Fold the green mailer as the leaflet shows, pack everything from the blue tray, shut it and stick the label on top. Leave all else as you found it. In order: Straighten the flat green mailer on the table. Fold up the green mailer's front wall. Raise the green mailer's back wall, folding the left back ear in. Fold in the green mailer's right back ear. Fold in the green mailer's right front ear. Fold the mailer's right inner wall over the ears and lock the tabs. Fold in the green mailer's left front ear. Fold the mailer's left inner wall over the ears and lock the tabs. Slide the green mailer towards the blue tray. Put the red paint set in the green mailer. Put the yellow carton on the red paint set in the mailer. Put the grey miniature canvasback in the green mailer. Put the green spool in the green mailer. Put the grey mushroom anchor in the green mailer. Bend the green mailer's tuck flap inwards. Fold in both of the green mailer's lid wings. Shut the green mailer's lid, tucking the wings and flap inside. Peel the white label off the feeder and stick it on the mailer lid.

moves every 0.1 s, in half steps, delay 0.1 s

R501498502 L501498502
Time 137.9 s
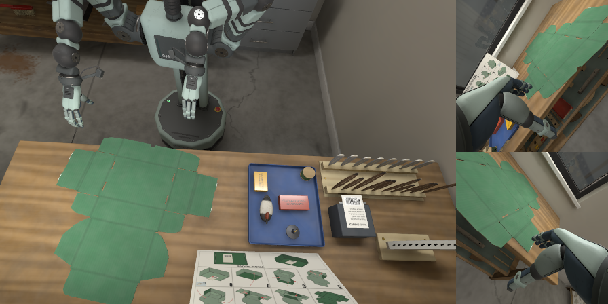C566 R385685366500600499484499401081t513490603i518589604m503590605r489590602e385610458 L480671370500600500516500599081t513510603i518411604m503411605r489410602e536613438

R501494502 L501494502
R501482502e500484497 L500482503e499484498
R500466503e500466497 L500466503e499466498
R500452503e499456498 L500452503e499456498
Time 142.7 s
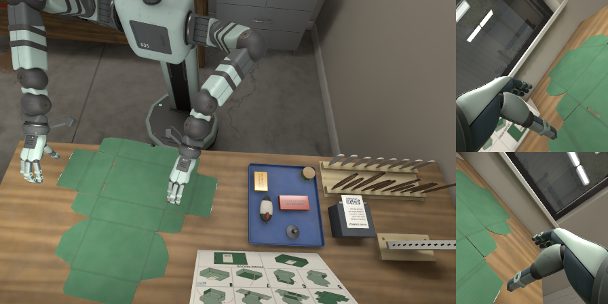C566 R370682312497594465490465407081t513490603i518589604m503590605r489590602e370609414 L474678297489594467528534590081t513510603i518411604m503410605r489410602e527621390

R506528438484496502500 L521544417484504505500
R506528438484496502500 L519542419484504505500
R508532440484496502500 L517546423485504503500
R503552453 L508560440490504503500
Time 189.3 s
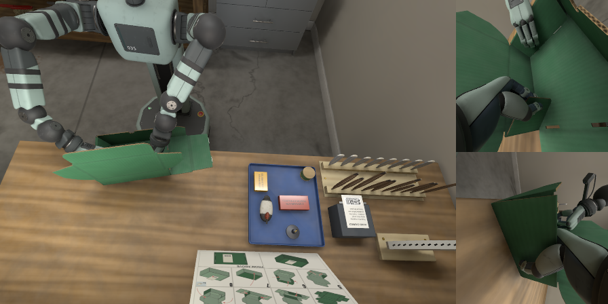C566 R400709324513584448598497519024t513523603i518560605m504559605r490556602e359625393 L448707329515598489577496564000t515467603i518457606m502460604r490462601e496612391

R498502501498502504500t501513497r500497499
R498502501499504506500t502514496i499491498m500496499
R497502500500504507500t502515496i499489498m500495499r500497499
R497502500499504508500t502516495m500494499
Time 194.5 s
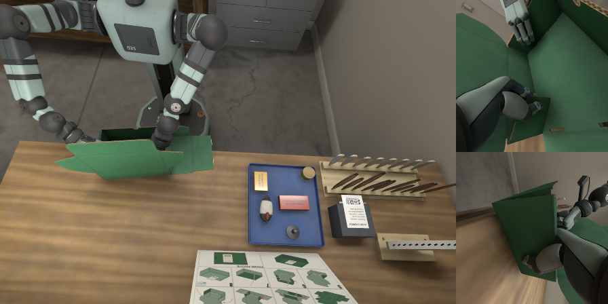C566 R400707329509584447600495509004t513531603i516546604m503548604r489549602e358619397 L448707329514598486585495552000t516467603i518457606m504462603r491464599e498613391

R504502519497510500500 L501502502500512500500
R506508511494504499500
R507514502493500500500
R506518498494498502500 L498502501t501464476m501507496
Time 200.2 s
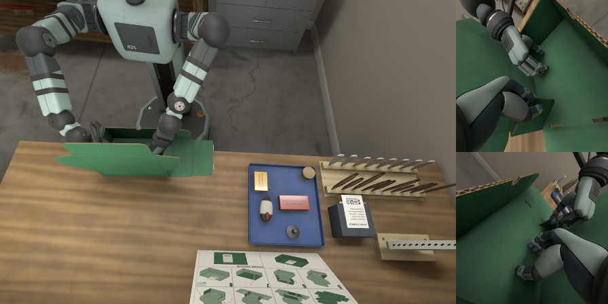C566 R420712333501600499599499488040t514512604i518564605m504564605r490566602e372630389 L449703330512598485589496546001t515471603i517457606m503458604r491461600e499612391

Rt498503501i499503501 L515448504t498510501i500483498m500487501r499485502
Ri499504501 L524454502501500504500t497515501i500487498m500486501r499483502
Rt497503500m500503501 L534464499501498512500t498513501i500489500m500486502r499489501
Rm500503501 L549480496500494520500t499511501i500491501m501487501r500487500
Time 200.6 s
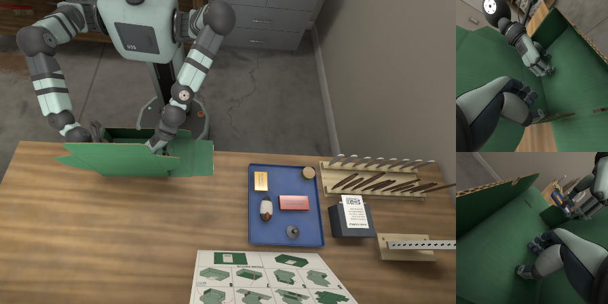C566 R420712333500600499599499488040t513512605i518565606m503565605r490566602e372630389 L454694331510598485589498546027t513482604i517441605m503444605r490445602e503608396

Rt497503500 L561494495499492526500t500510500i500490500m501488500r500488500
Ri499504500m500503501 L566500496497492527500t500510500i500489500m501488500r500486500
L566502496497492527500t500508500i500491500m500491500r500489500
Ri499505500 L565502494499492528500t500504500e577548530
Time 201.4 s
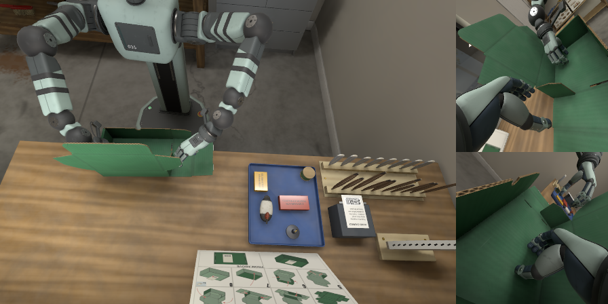C566 R420712333500600499599500488040t513512605i517565605m503565605r490566602e372630389 L478693330476595481578530555058t512496605i517426605m503426605r490425602e533622408

L510556503
Ri500506501 L496554515502500499500
Rt496505500m500504502 L483542530
L463524537502500496500
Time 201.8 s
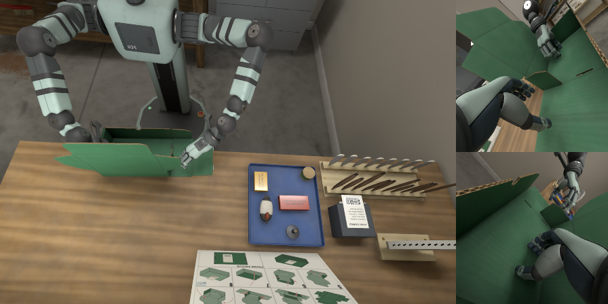C566 R420712333501600499599499488041t513512604i518565605m503565605r490566602e372630389 L479704333474595482577531555058t512496605i517426605m503426605r490425602e536628407

Rt495505500 L446508538504500495500
L433500527504498495500
L427498512505492496500
L427500492505490496500
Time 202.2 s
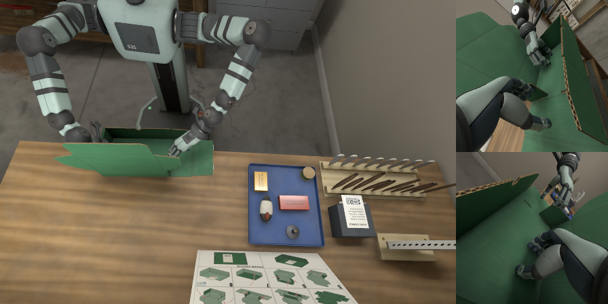C566 R420712333501600499599499488040t513513605i518565606m503566605r490566602e372630389 L468706340478596483577528557058t512496605i517426605m503426605r490425602e533625406

Ri499506500 L429500475504488495500
Rt494505500 L438500459504484495500
L447498452505484496500
L467498465503490498500
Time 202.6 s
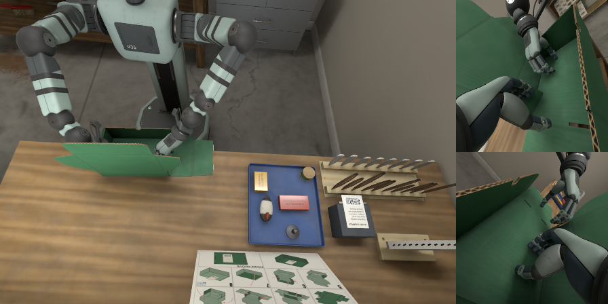C566 R420712333501600499599499488041t513513605i517567605m503566605r490566602e372630389 L453705334483597484572523566058t512496605i517426605m503426605r490426602e521621397

Ri500504500m500504501 L489496486
Rt494505499i501503500 L508478507498502501500r499498500
R498534504i501502500 L517456520497506502500r499497500
R498528504t493505499i501501500 L522442523497508502500e540480548
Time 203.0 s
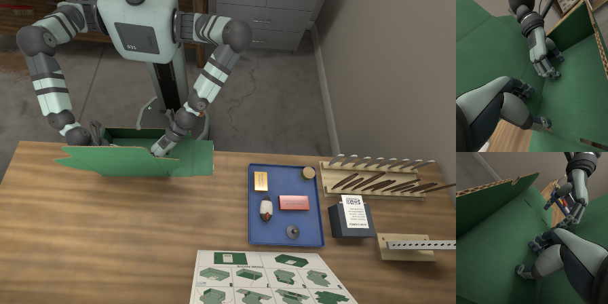C566 R420712333500600499599500487042t514513605i517568605m503566605r490566602e372630389 L451703332483597484570523567058t512496605i517426605m503426605r490426602e517619395

R498524504 L521444522500508503500
Rt498507499i501498500m500500501 L512464513501506502500
R498522504t499512499i500494500m500497500 Lr500501500
Rt501518497i500490499m500495499
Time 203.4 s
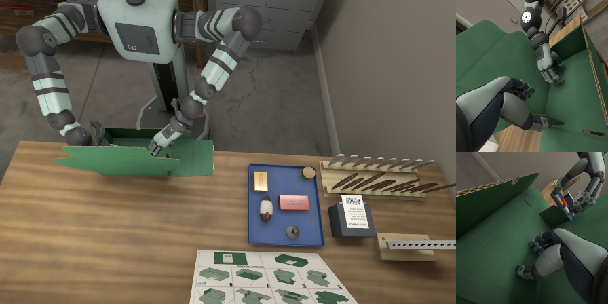C566 R420712333500600499599500487042t513513604i517568605m504566605r490566602e372630390 L455692337481597484573525563058t512496605i517426605m503426605r489424602e524615404

Rt501517497
Rt500514497i500492499 L500500500
Rt500507499m500501500
Rt499496501i500498501m500502501
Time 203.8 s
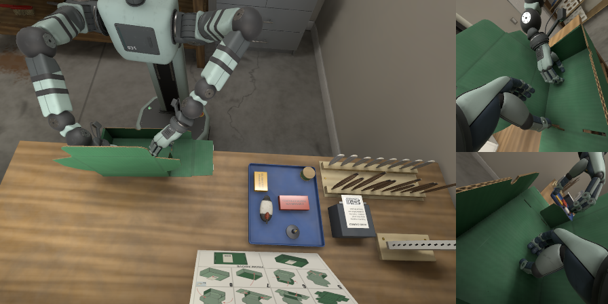C566 R421712332501600500599499488023t514526602i517562604m504561604r490566602e372630389 L456692337481597484573525563058t512496605i517426605m503426605r489425602e524615404

R492520506t499492502i500501501m500503501 L506498505499506498500
R492522506t499491502i500502501m500503501 L532496523500526497500
R492524506t499491502m500503501 L560492540501546494500
R494526505t499490502i500502501 L570490548502554493500
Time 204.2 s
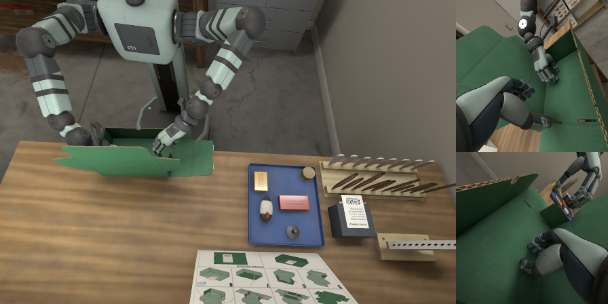C566 R421712332502600499599498488024t514525602i517562604m504562604r490566602e372630389 L459692339481597486579524557058t512496605i517425605m503426605r489425602e527615406

R492530506 L570492548504554492500
R492532506t499490502i500503501m500503501 L566492546504554492500
L560494550504548495500
L538502569502528496500
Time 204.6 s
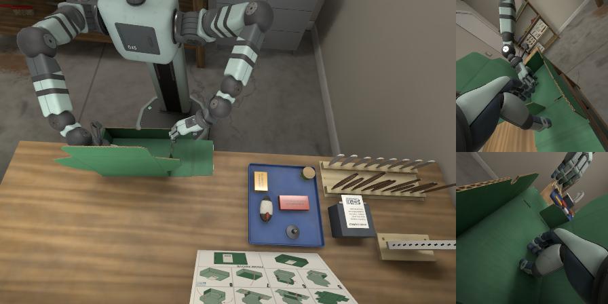C566 R421712332502600499599498488025t514525603i517561604m504562604r490566602e372630389 L474690350482598495596519522058t512496605i517425605m503426605r489425602e533616413

L518510581503512498500
Rt499490502i500504501 L506510572502504499500
L503510558
Rt499489502 L502510553e469452523
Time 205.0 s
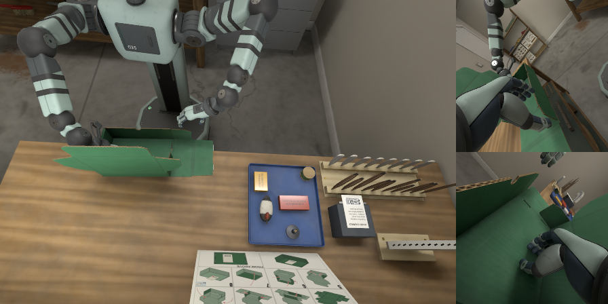C566 R421712332502600499599498488025t514525603i517561604m504562604r490566602e372631389 L480691367482598498598518509058t512496605i517425605m503426605r489425602e537614423

L498532538e439438485
L495566516e460482450
L501580492
R492534506 L514566472
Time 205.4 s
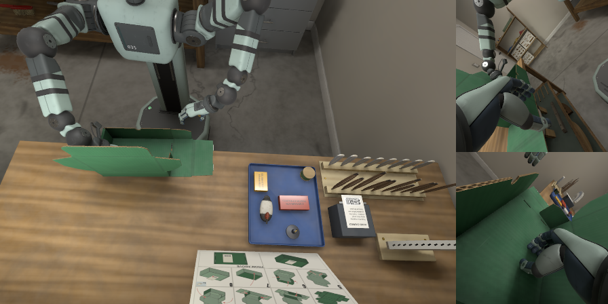C566 R421712332502600499599498488025t514525603i517562604m504563604r490566602e372631389 L480701373483598498598517509058t512496605i517425605m503426605r489425602e530607421

L517538453
L513514436
L498500430
L481496430
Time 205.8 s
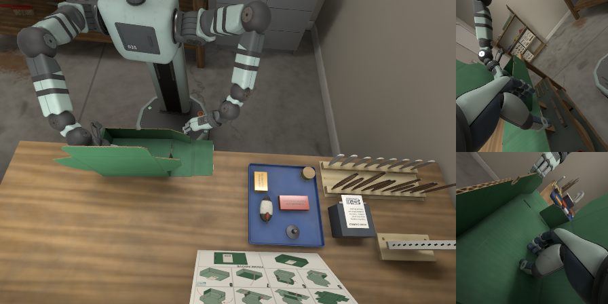C566 R421712332502600499599498488025t514524603i517561604m504562604r490566602e372631389 L483708362482598499598518509058t512496605i517425605m503426605r490425602e530615411

L461496437
L446498448
L435498463r500499500
L427498479
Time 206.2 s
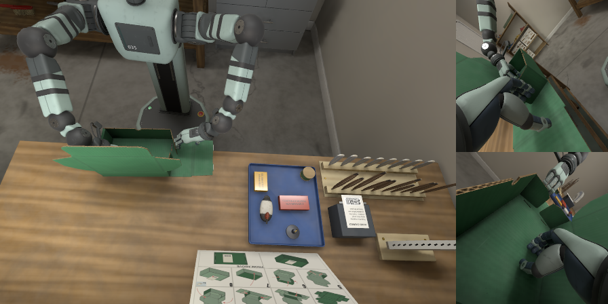C566 R421712332502600499599498488025t514524603i517561604m504562604r490566602e372630389 L475707350483598499598518509058t512496605i517425605m503426605r489425602e525619402

L424500499
L427502519m500499500
L439502532
L454502539
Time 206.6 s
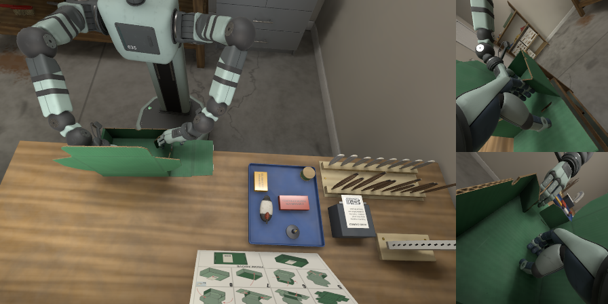C566 R421712332502600499599498488025t514524603i517561604m504562604r490566602e372630389 L459707351483598499598518509058t512496605i517426606m503426605r490425602e518618397

L474496529
L492488509i501499500
L502472493
L511452482
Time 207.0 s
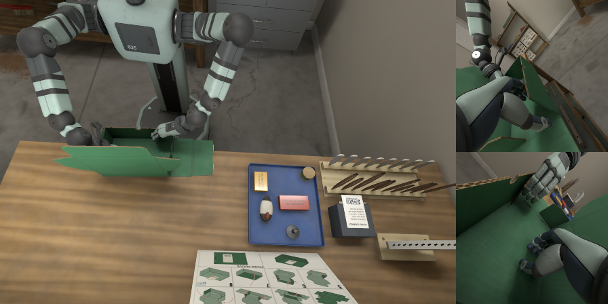C566 R421712332502600499599498488025t514524603i517561604m504562604r490566602e372630389 L455706356483598499598518509058t512496605i517426606m503425605r490425602e517615398

R490530507 L518440477
R490524507 L523436478
R492522506 L542450494500496507500e541498539
R492522506 L566472516498490521500
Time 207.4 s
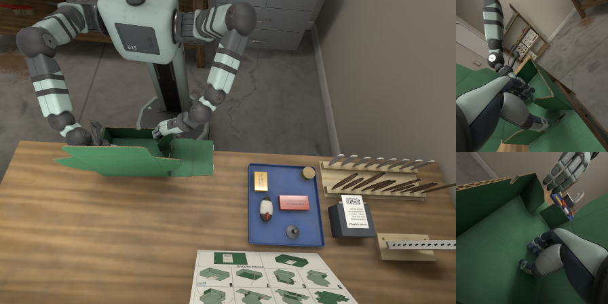C566 R421712332502600499599498488026t514524603i517562604m504563604r490566602e372630389 L460693351482598498598518509058t512496605i518425606m503425605r490425602e518611403

L585490531495488531500
L592496537493486535500
R492522506 L565500531497490527500
L523502515
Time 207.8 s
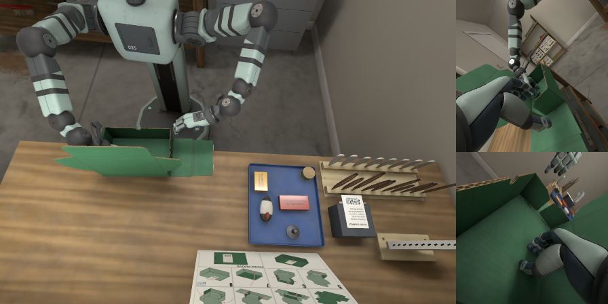C566 R421712333501600499599499488026t513523603i517561604m504563604r490566602e372630389 L478690358461592492590540518058t512496605i518425606m503425605r490425602e537618418

L500502500501500502500
L496500498
hold
L520514510496494505500
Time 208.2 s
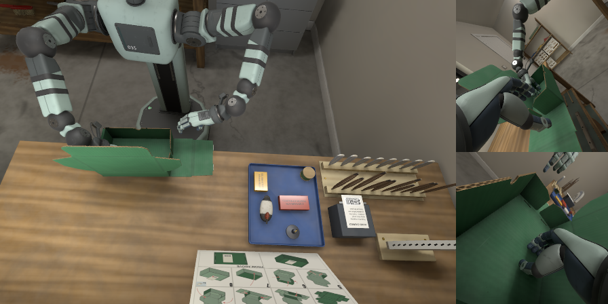C566 R421712333502600499599498488027t513523603i517562605m504564604r490566602e372630389 L479690358458590492589543518058t512496605i518425606m503425605r490425602e541621421

R492526506 L552536524495486516500e532534533
R494528505 L573550535493482525500e532538533
R494530505 L579554536493480525500e524538519
R492532506 L576556529492480523500e522548509
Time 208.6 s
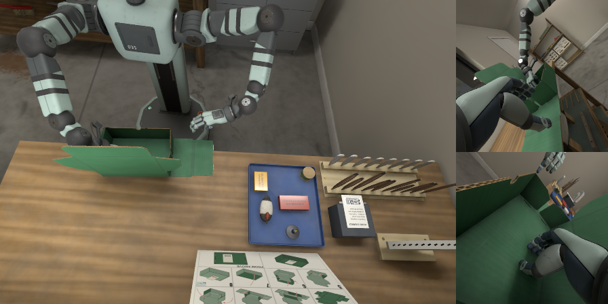C566 R421712332501600499599499488027t513523603i517562604m504563604r490566602e372630389 L491698364448584483580555525058t512496605i518425606m503425605r490425602e545626427

R492534506 L574558520492480523500e527572503
L571562502492482526500e529602506
L567568480489482526500
L552576469488484521500
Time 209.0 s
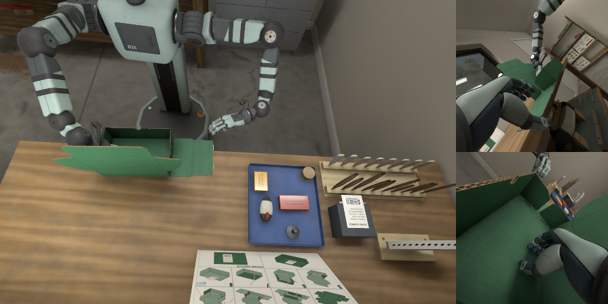C566 R421712332501600499599498488027t514523603i517562604m504563604r490566602e372631389 L507710366437571470564570531058t512496605i518425606m503425605r490425602e551641428

L530582470492488516500
L498574477496492511500
L467554482496496505500e484582522
L446528488498498501500e489544508
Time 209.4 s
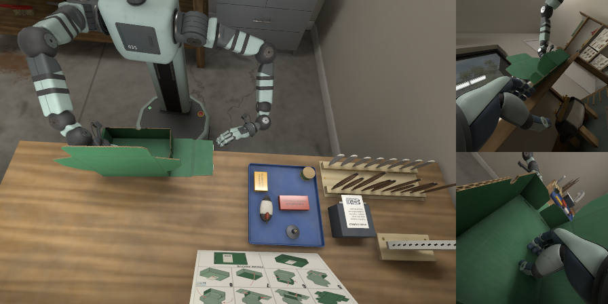C566 R421712332501600499599499488027t513522603i517561604m504563604r490566602e372631389 L510726360432562461553579531058t512496605i518425606m503425605r490425602e553673440

L437504492e496514505
L451472494502500499500
L478442497502502499500
L491428492502508496500
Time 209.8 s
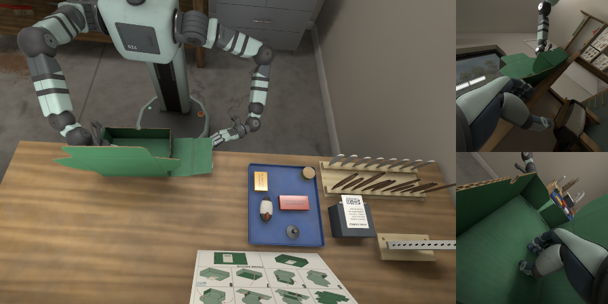C566 R421712332501600499599499488027t514522603i517561604m504563604r490566602e372630389 L500724359432561461553579531058t512496605i518425606m503425605r490425602e552677441

L490426480504512492500
L487438472504514489500
L485456473506512488500
L486466478504510489500
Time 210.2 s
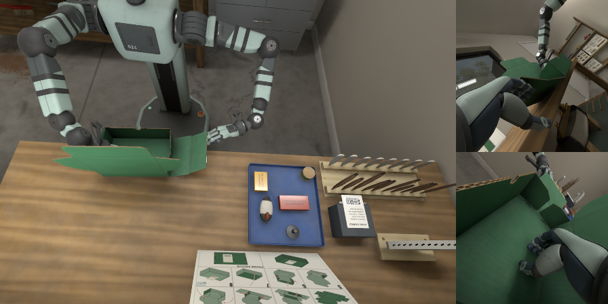C566 R421712332501600499599499488027t514522603i517561604m504563604r490566602e372630389 L499711356432566467559575529058t512496605i518425606m503426605r490425602e554664436

L487468479504510489500e497524500
L491472487504510492500e496542498
L494484495e496528501
L496496498500502497500m500499499e497508500
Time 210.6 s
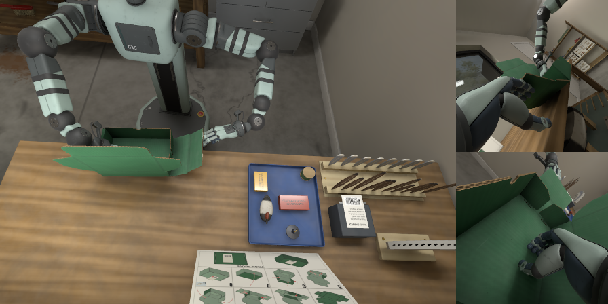C566 R421712332501600499599499488027t514522603i517561604m504563604r490566602e372631389 L496704352435571475567570526058t512496605i518425606m503426605r490425602e553667436

hold
L497502500502500499500
hold
hold
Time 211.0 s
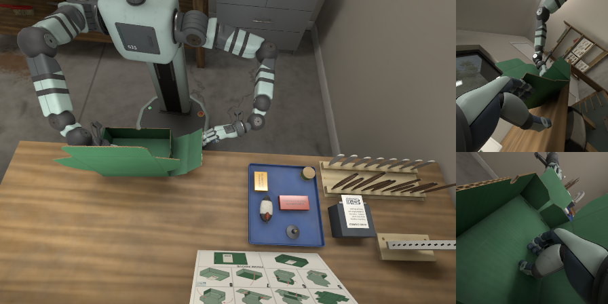C566 R421712332501600499599499488027t514522603i517561604m504563604r490566602e372630389 L496704352435572475567569526058t512496605i518425606m503425605r490425602e553669435

L497500500
Lm500500501
L496498501500494497500
L491496502502484493500
L489498506504480492500
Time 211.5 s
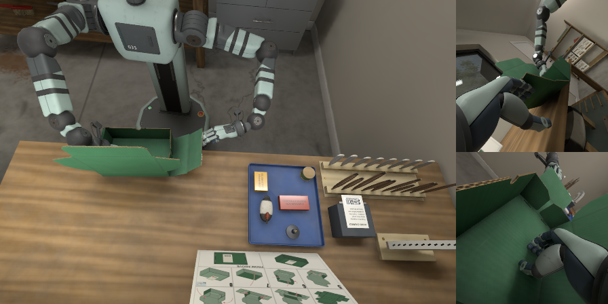C566 R421712332501600499599499488027t514522603i517561604m504563604r490566602e372630389 L496704352436572475567569527058t512496605i518425606m503425605r490425602e553668436

L489496506504476492500
L486494505504472489500
L482484496506478488500
L475470479506494488500
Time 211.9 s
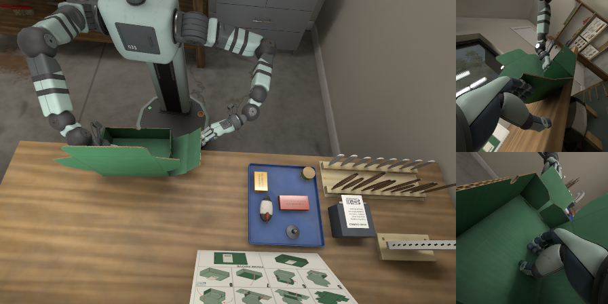C566 R421712332501600499599499488027t514522603i517561604m504563604r490566602e372631389 L494703353446577466565564542058t512496605i518425606m503425606r490425602e553673445

L468462464507512490500
L468464457506524491500
L471468457504532492500e482366404
L472472461502536493500i499500500e464394405
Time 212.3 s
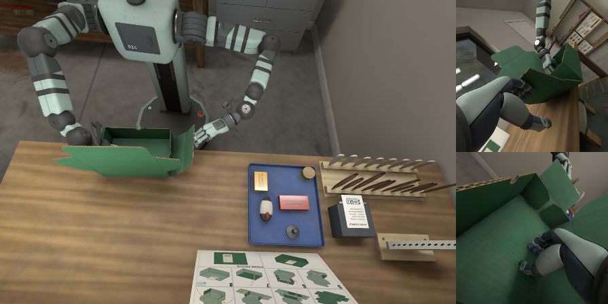C566 R421712332501600499599499488027t514522603i517561604m504563604r490566602e372630389 L489696347451582472572557541058t512496605i518425606m503426606r490425602e554657433

L467476465502538493500
L465476466501538494500
L455480473501534494500m500499499
L447484482501528494500
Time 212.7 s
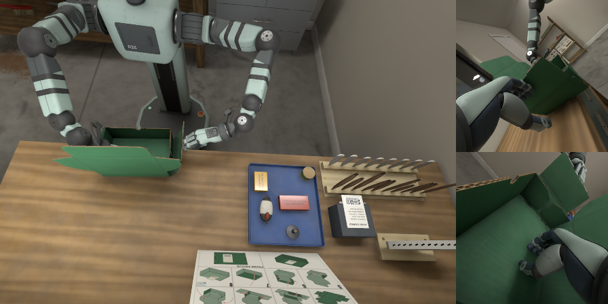C566 R421712332501600499599499488027t514522603i517561604m504563604r490566602e372630389 L482691340449585488583552520058t512496605i517425606m503426606r490425602e545640414

L454486492500518497500m500498499
L475494496
hold
L499500498500500500500
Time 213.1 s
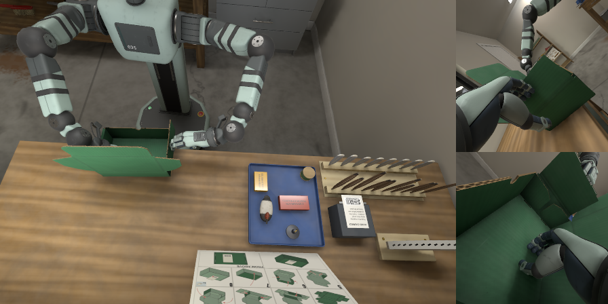C566 R421712332501600499599498488027t514522603i517562604m504563604r490566602e372630389 L474688338450586495586550507058t512496605i517425606m503426604r490425602e538637405

L499500498m500498501
hold
hold
hold
L499504496
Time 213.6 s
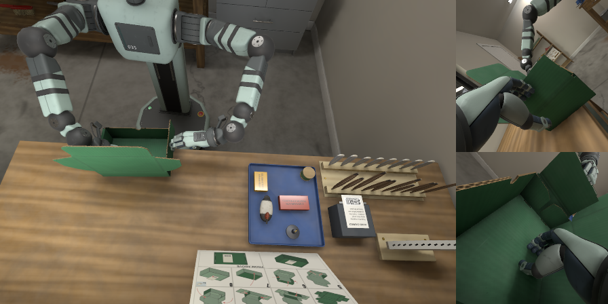C566 R421712332501600499599499488028t514522603i517561604m504563604r490566602e372630389 L474688338450586495586550507059t512496605i517425606m503424605r490425602e538637405

hold
Lm500501500
hold
hold
L478494501501506494500
